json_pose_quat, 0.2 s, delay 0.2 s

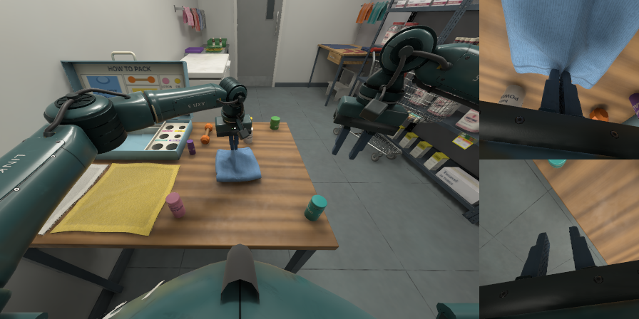R 421 -259 159, -2 5 -100, 41 91 4, 28. L 581 22 54, 18 1 -98, -14 99 -2, 3. Base. Head 0 42. Camera 113 0 408, 74 0 -67, 0 -100 0
{"right": {"position": [0.421, -0.259, 0.159], "rotation": [0.017, -0.211, -0.977, -0.022], "gripper": 0.028}, "left": {"position": [0.581, 0.022, 0.054], "rotation": [0.090, -0.070, 0.993, -0.002], "gripper": 0.003}, "base": [0.000, 0.000, 0.000], "head": [0.002, 0.732]}

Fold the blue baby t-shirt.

{"left": {"position": [0.563, 0.020, 0.082], "rotation": [0.089, -0.071, 0.993, -0.007], "gripper": 0.000}}
